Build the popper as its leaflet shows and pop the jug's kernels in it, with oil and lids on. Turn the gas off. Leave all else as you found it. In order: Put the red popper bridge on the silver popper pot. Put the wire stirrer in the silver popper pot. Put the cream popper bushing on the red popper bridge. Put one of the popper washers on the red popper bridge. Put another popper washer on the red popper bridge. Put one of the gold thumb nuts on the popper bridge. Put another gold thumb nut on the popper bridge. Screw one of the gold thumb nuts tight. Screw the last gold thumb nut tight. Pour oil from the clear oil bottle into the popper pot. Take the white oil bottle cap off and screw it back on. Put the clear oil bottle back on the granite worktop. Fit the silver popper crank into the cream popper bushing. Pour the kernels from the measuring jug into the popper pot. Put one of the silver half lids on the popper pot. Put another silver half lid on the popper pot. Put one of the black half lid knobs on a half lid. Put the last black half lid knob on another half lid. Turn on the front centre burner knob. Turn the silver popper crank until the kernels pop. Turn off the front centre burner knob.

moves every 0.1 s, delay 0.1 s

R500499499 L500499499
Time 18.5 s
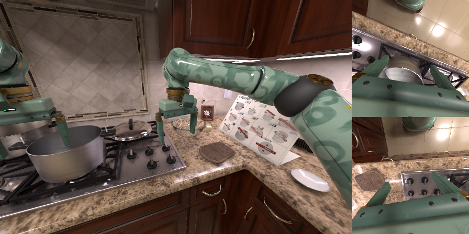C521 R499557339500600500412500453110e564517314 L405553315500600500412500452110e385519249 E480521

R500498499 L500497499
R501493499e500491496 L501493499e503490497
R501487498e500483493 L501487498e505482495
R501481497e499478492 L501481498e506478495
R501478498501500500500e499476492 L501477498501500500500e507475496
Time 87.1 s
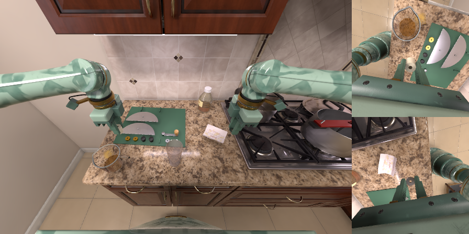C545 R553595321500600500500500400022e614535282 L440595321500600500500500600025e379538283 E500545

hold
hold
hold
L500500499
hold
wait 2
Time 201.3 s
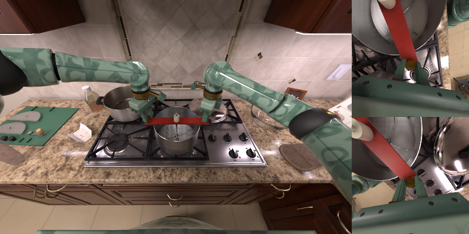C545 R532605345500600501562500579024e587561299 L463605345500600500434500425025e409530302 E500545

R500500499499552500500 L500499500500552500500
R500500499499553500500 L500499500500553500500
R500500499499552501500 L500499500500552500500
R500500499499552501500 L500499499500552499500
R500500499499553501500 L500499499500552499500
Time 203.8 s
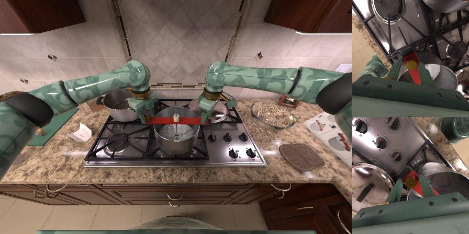C545 R532602344500600500445500416044e589537300 L463602344500600500559500581044e405548301 E500545

R521481475500483500500 L477481474500482500500
R528493466500480500500 L468493465500478500500
R531498462500478500500 L465498462499476500500
R532500461499476499500 L465501461499474500500
R532501461499474499500 L465501462499472500500
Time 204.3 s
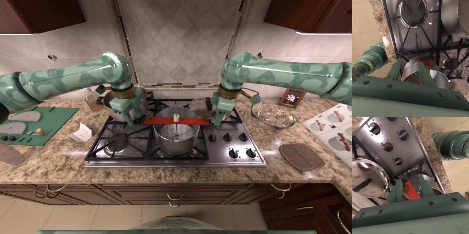C545 R544595330499600501477501403044e607537289 L449595330500600501526499597044e386542290 E500545

R525501470499479499500 L472501469499477500500
R513500485499489500500 L486500484499489500500
R504500496499497500500
hold
hold
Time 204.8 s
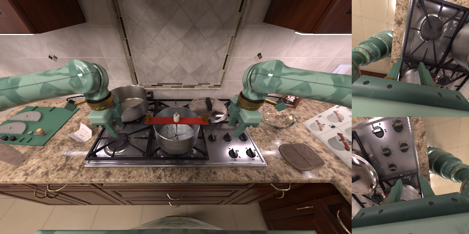C545 R552595320499600501500501400044e614538282 L440595320500600501500499600044e378541282 E500545

hold
hold
R500500499 L499500499
L499500499
hold
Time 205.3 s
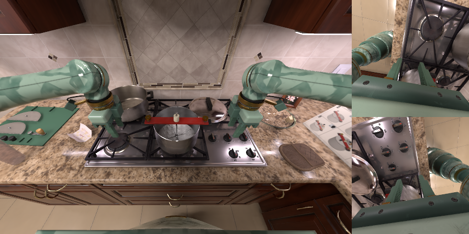C545 R552595320500600500500500400044e614538282 L440595320500600500500500600044e378541282 E500545

hold
hold
hold
B500504503
B499511507
B498520513
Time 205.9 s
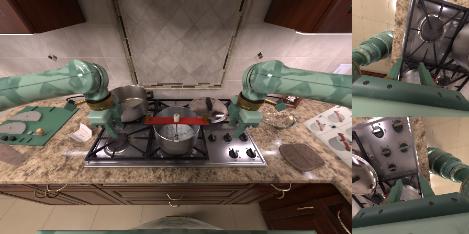C545 R552595320499600500500500400044e612538282 L439595320500600500500500600044e376541282 E500545

B497528518
R496499499 B497535522
B496541526
B496546530
B495550532
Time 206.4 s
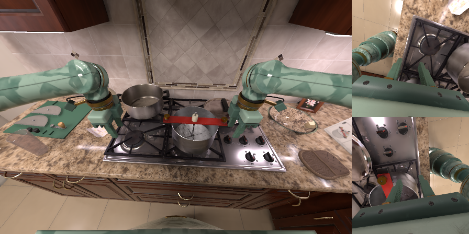C545 R552595320499600500500500400044e610538283 L440595320500600500500500600044e374541280 E500545

B495552533
B494553534
B494552534
B495550532
B496546529
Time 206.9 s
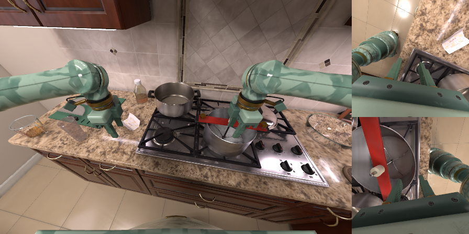C545 R552595320500600500500500400044e611538283 L440595320500600500500500600044e375541281 E500545

B496542527
B497536524
B497529519
B498521513
B499513508
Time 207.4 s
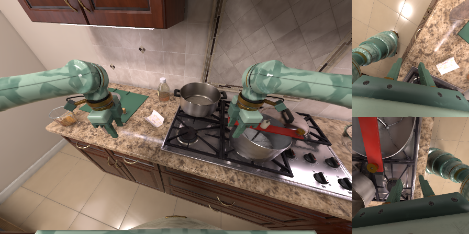C545 R553595320500600500500500400044e614538283 L440595320501600500501500600044e377541282 E500545

B500506504
B502504503
B506506505
B510510508
B513514512
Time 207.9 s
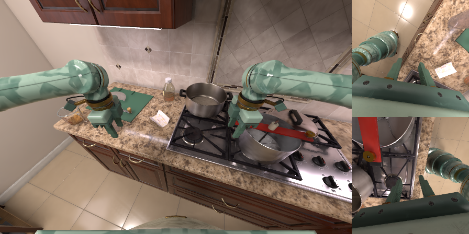C545 R552595320499600500500500400044e612538284 L439595320500600501500499600044e376541283 E500545

B516517515
B519521518
B522524521
B524526523
B526529525
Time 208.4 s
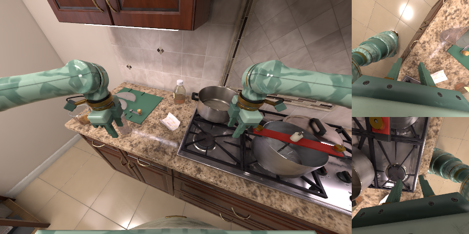C545 R552595320499600500500500400044e612538285 L440595320500600500500500600044e375541283 E500545

B527531526
B528531526
B529532527
B528532527
B527532527
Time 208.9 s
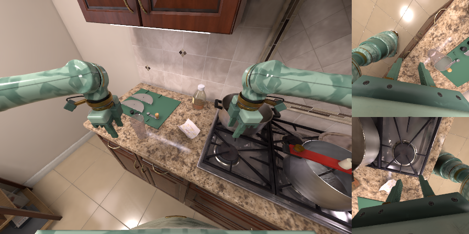C545 R552595320499600500500500400044e611538285 L440595320500600500500500600044e375541283 E500545

B527530526
B525528524
B523526522
B521523519
B518520517
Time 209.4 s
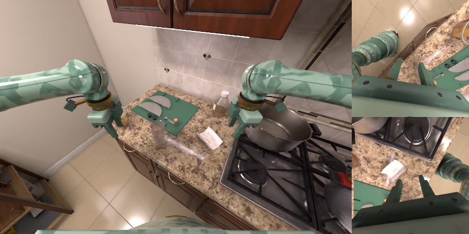C545 R552595320500600500500500400044e613538284 L440595320500600500500500600044e376541282 E500545

B515517514
B512513511
B508509508
B504505504
hold
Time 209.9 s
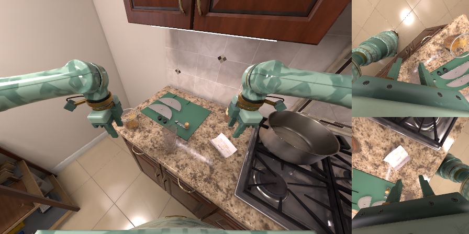C545 R552595320500600500500500400044e614538282 L440595320500600500500500600044e378541282 E500545

hold
hold
hold
hold
R510505515505493490516
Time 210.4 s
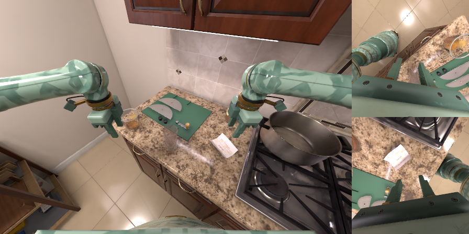C545 R552595320500600500500500400044e614538282 L440595320500600500500500600044e378541282 E500545

R520510531511485480531
R524512539513482475500
R523511541514482475515
R523510540514481475500
R523510539514481475513
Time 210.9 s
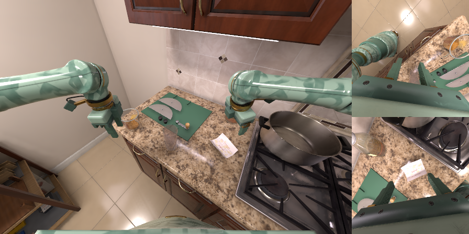C545 R563601337532592523529513405090e607541289 L440595320500600500500500600044e378541282 E500545

R523511541514481474500
R522515541514482475507
R520521540514482476500
R519527538513483478500
R517532535512485480500
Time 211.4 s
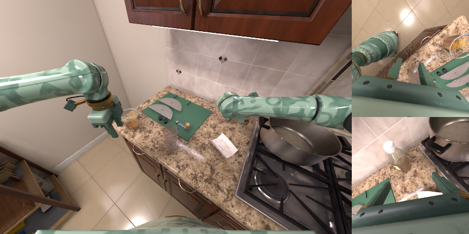C545 R574610358554563556564512424110e602553292 L440595320500600500501500600044e378541282 E500545

R516536532510487482500e487521505
R514539531509487484500e483522506
R512537528509488486500e482522505
R508528517506492491500
R503517505
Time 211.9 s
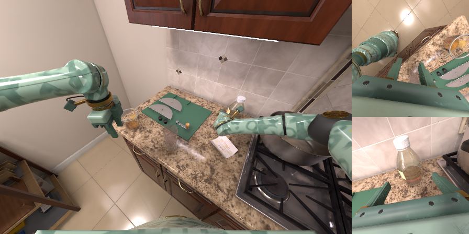C545 R582629374555536576581501441110e593565295 L440595320500600500500500600044e378541282 E500545

R500508500
hold
hold
hold
hold
hold
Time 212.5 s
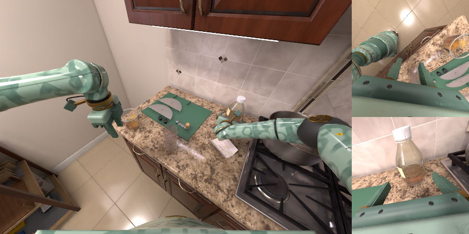C545 R582632375554534577582500442110e593566295 L440595320500600500500500600044e378541282 E500545

R500499501
hold
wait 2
R509504509
R517508519500500499500
R520509523
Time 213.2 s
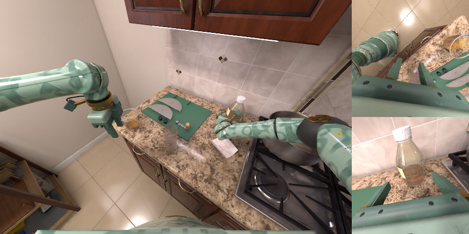C545 R585633378554534577582500442110e591567296 L440595320500600500500500600044e378541282 E500545

R518507523500499500500
R518505522
R516504522
R516503523
R514502522
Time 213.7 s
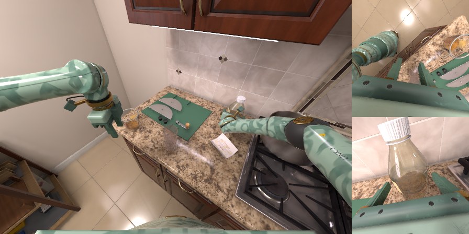C545 R594637391554534577582500443110e583571298 L440595320500600500500500600044e378541282 E500545

R510501515
R506500507
R503499503
hold
hold
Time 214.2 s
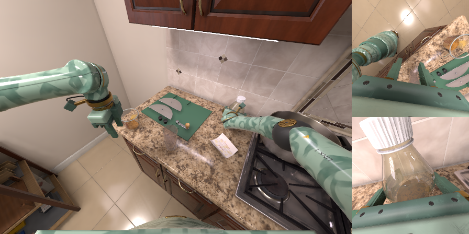C545 R599637397554534577582500443110e579573298 L440595320500600500500500600044e378541282 E500545

hold
R500500499500500500460
R500500499500500500460
R499500499500500500460
R499500500500500500490
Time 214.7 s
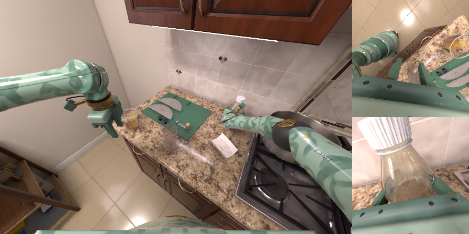C545 R599637396554534577582500443092e579573298 L440595320500600500500500600044e378541282 E500545

R500492500500500500490
R500479500500500500490
R501468500
R500464499
R494466494500497500500
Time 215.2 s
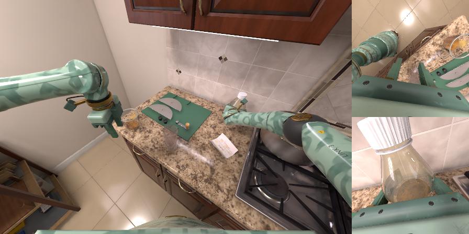C545 R598627396554535577582500443092e587565298 L440595320500600500500500600044e378541282 E500545

R484470487500492499500
R473479478501488499500
R464488471501484500500
R459495467501482500500
R457498466501481500500
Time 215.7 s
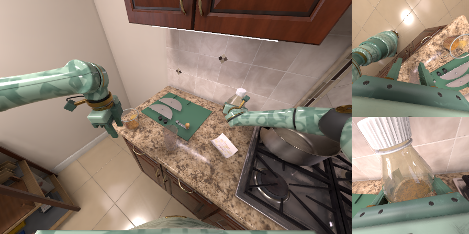C545 R583618384534535587593500464092e601556292 L440595320500600500500500600044e378541282 E500545

R457499466501481500500
R457499466500481500500
R457498465500481500500
R456498464501481500500
R456499464501481500500
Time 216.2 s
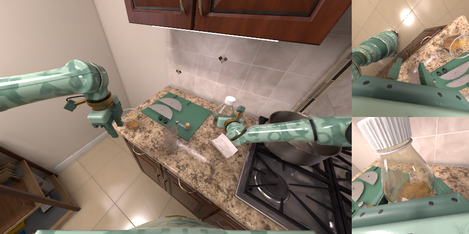C545 R560619366503535594600500497092e608556287 L440595320500600500500500600044e378541282 E500545

R456499464500481500500e506506493
R457499464500481500500e504505495
R456498463501481500500e501504498
R457498463501481500500e501509496
R456499462500481500500
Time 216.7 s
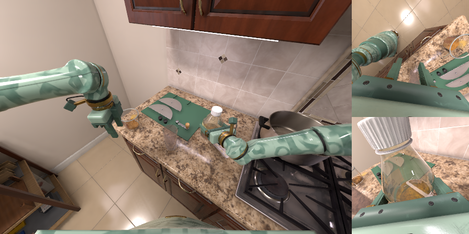C545 R536619347471535589595500531092e610559284 L440595320500600500500500600044e378541282 E500545

R458499463500483500500
R460500464501487500500
R462501466501491500500
R465501468500495501500
R467502469
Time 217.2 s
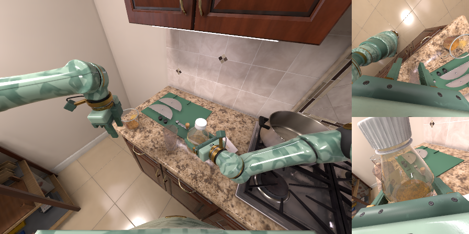C545 R516620329454534582587499549092e604566287 L440595320500600500500500600044e378541282 E500545

R468502470e474525509
R474501477500499500500
R487500489
hold
hold
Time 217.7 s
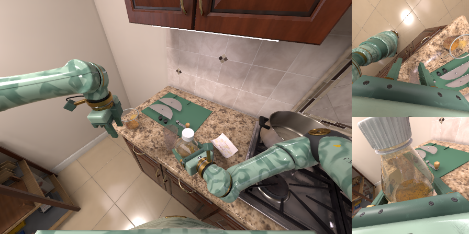C545 R505620320453534581586500550092e596574290 L440595320500600500501500600044e378541282 E500545

hold
hold
B498497498
B496493495
B494490493
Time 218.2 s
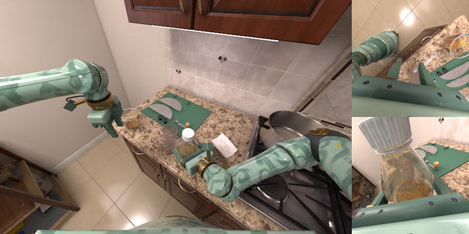C545 R506621320453535581586500550092e597574290 L440595320501600500501500600044e378541282 E500545

B491486490
B489483488
B487480486
B485476484
B483473481
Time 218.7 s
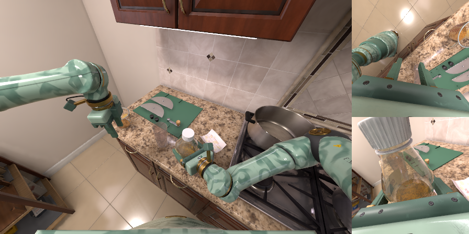C545 R506621320453535581586500550092e597574290 L440595320500600500500500600044e378541282 E500545

B481471479
B479468477
B477466476
B476464474
B475461473
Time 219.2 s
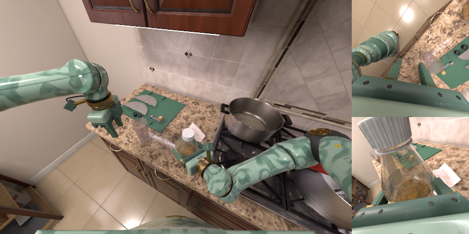C545 R506620320453534581586500550092e596574290 L440595320500600500500500600044e378541282 E500545

B474459472
B472458470
B471457469
B471456469
B471455469
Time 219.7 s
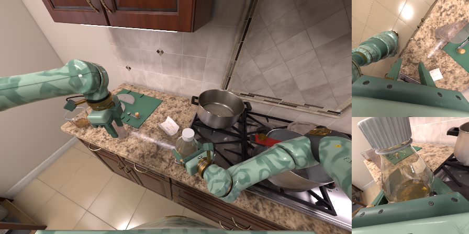C545 R505620320453534581586500550092e596574290 L440595320500600500500500600044e378541282 E500545

B470455468
B470455467
B470455468
B471456469
B471456469
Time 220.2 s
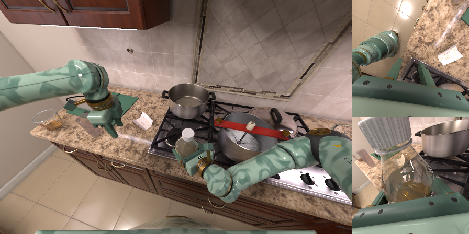C545 R505620320453534581586500550092e596574290 L440595320500600500500500600044e378541282 E500545

B472457470
B473459471
B474460471
B474461472
B476464474
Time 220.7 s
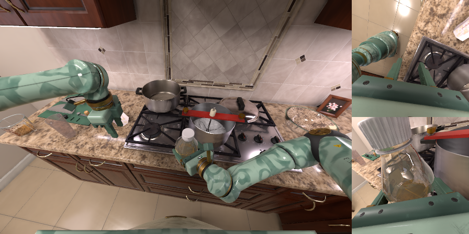C545 R505620320453534581586500550092e596574290 L440595320500600500501500600044e378541282 E500545

B478466476
B479468478
B481471480
B483474481
B485477483
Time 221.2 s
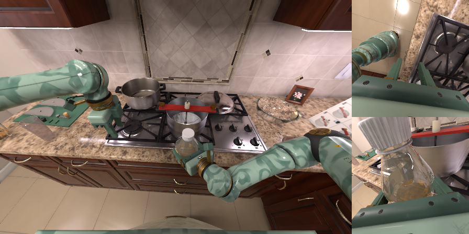C545 R505620320453534581586500550092e596574290 L440595320500600500500500600044e377541282 E500545

B487480486
B489483489
B491486491
B494490493
B496494495
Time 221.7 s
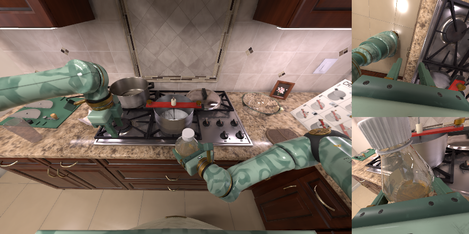C545 R505620320453534581586500550092e596574290 L440595320500600500500500600044e377541283 E500545

hold
B502497500
B507494500
B512490500
B517486500
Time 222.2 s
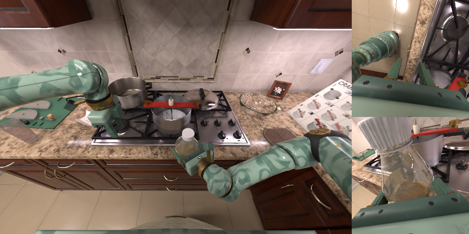C545 R506620320453534581586500550092e597574290 L440595320500600501500499600044e378541283 E500545

B521482500
B524479500
B526477500
B527476500
B528476500
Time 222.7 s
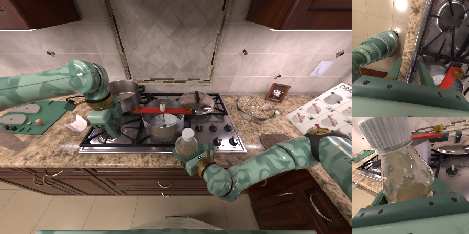C545 R505620320453534581586500550092e596574290 L440595320500600500500500600044e378541282 E500545

B528476500
B526477500
B523479500
B520482500
B516486500
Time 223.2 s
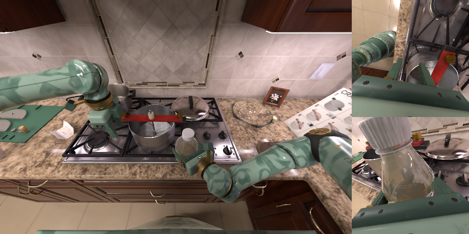C545 R505621320453534581586500550092e596574290 L440595320500600500500500600044e377541282 E500545

B511491500
B506495500
hold
hold
hold
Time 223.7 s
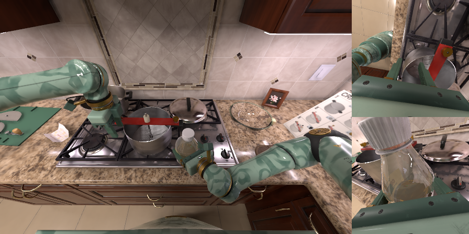C545 R505620320453534581586500550092e596574290 L440595320500600500500500600044e378541282 E500545

hold
L503499500500503500509
L517492497500520500500
L533485494500538500516
L541482493500546501500
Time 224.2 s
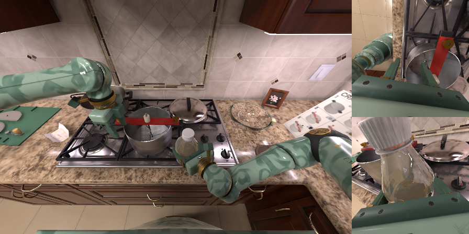C545 R506620320453534581586500550092e596574290 L447592319500600500529500596062e382540287 E500545

L542482494500547500508
L542483493500548500500
L541484493500547500505
L541486493500547500500
L542489493500547500500
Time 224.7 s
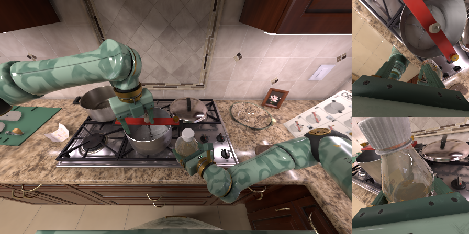C545 R505620320453534581586500550092e596574290 L469583316499600500592501539075e400538299 E500545

L542494493500547499500e540513518
L541498494500547499500
L540499494500547499500
L541498493500547500500
L542499492500548500500
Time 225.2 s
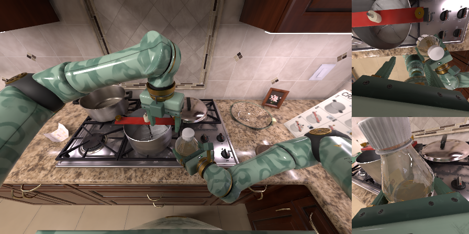C545 R505620320453534581586500550092e596573290 L491581312499600499589500454075e422544307 E500545

L539500493501545499500e540510504
L524503496501528499500
L508504499
L500504500
hold
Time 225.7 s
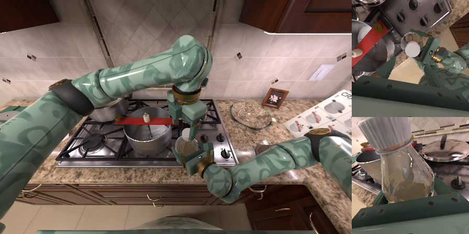C545 R505620320453534581586500550092e596574290 L502583311500600500561500421075e434548308 E500545

hold
L500499499
L501501500500500500495
L508511506
L516522512
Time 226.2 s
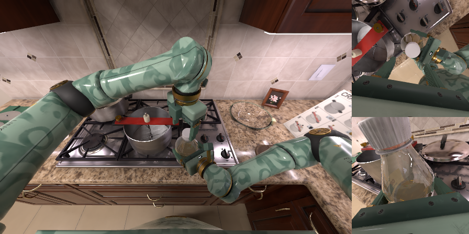C545 R505620320453534581586500550092e596574290 L504584312500600500561500421070e435550308 E500545

L514527510
L507525504500500499500
L501516500500500499500
L499508499
hold
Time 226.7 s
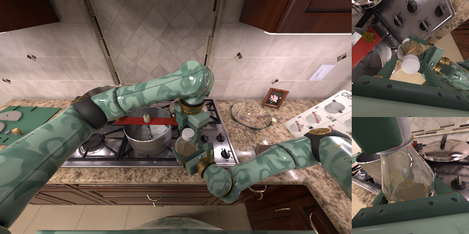C545 R505620320453534581586500550092e596573290 L507595314500600499561500421070e438559306 E500545

hold
hold
L500500499500500500460
L500500499500500500460
L500500500500500500460
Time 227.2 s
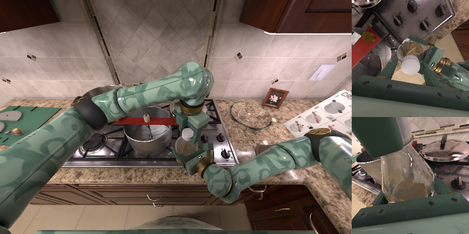C545 R505620320453534581586500550092e596574290 L507595314500600500561500421044e438560306 E500545

L500499500500500500490
L500499500500496500490
L500499499500478500490
L500499500500458500500e496486502
L500499500501446500500
